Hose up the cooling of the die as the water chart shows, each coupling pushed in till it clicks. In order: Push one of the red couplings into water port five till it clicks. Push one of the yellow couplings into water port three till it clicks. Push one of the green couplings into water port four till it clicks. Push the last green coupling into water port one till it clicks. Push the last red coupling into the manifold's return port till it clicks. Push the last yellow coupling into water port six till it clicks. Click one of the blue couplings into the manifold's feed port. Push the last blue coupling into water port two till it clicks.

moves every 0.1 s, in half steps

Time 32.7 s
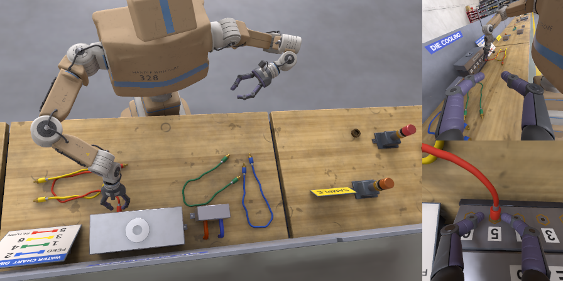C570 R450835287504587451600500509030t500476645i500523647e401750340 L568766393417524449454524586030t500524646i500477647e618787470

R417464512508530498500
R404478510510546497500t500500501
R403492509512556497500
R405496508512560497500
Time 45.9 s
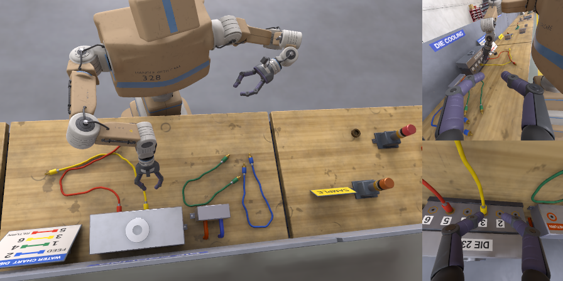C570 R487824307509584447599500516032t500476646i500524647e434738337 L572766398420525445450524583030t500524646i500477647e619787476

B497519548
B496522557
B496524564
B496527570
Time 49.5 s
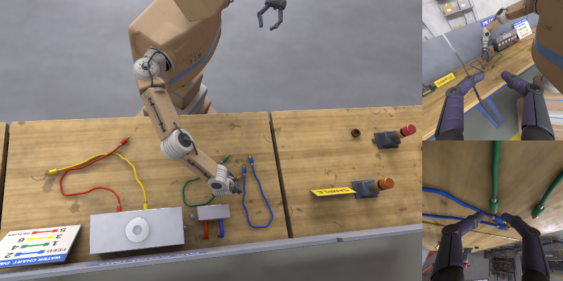C570 R579843318541587528445499583032t500476646i500524647e508756333 L603766476466525409411524540030t500524646i500477647e596787568

hold
hold
hold
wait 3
R499498503
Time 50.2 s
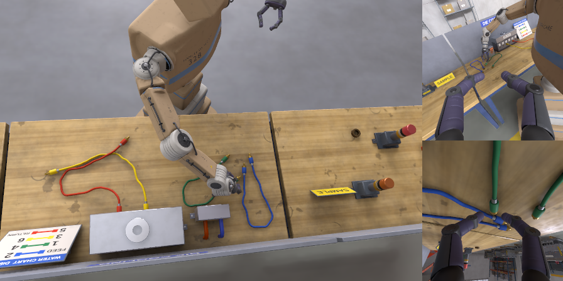C570 R580843318542587528445500584032t500476646i500524647e508757333 L603766476466524409411524540030t500524646i500477647e596787568

hold
hold
R497496502
hold
R497498502
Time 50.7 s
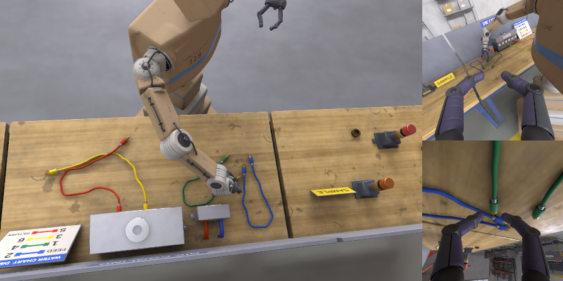C570 R580843319542587528445500584032t500476646i500524647e508756333 L603766476466524409411524540030t500524646i500477647e596787568

R501510506500498500500
R505524509500496500500
R505532509500496500500
R502534508498496501500t500502499i500498499
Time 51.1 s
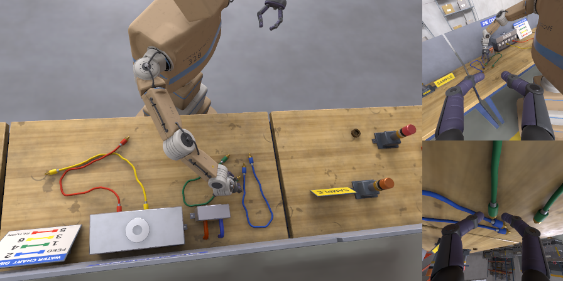C570 R581848320541587529443500582032t500476646i500524647e511760335 L603766476466524409411524540030t500524646i500477647e596787568

R501524506t500505498i500493498
R499512503500500500500t500501500i500499500
Rt500504499i500495499
R496498500t500499501i500501501
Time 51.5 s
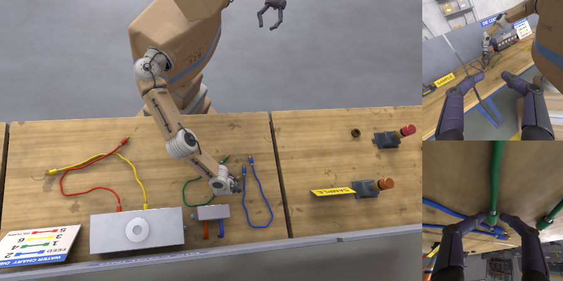C570 R581852321540587529442500582025t500479645i500521646e513763336 L603766476466524409411524540030t500524646i500477647e596787568

Rt500503501i500496501
Rt500503501i500497501
Rt500504500i500496500
Rt500505500i500495500
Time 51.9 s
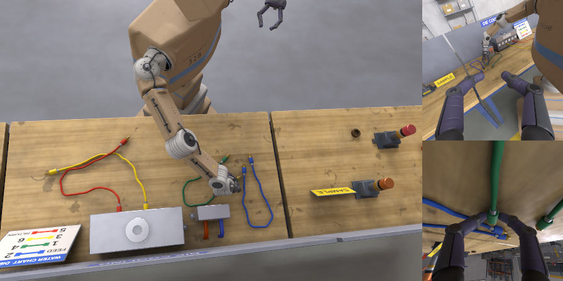C570 R581852320541587529442500582019t500482646i500517647e513763336 L603766476466524409411524540030t500524646i500477647e596787568

Rt500501500i500499500
Rt500510496i500484494
Rt500521490i500470484
Rt500524488i500465480
Rt500518492i500474487
Rt500512495i500482492
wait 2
R494472501
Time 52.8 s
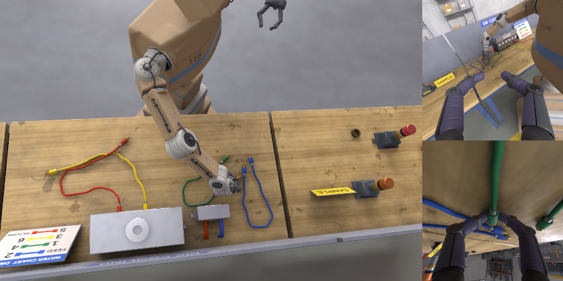C570 R581852320540587529442500582015t500484646i500515646e513763336 L603766476466524409411524540030t500524646i500477647e596787568

R486444499500502500500
R463424496499508503500t500513494i500480491
R439414495501518509500
R419420492501534513500t500516493i500476488
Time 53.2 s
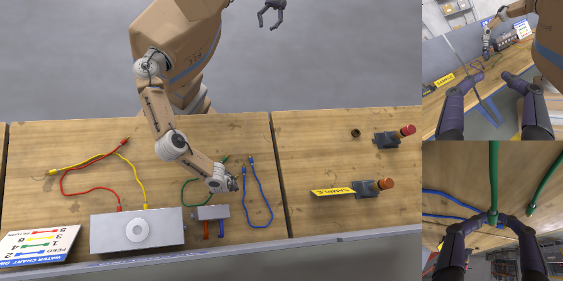C570 R574837319540588525448499586015t500484645i500515646e501751330 L603766476466524409411524540030t500524646i500477647e596787568

R407440492501548518500t500519491i500472485
R399454490501558521500t500522490i500468483
R397466491501560521500t500524488i500465480
R394476490499560517500t500526486i500462477e418486502
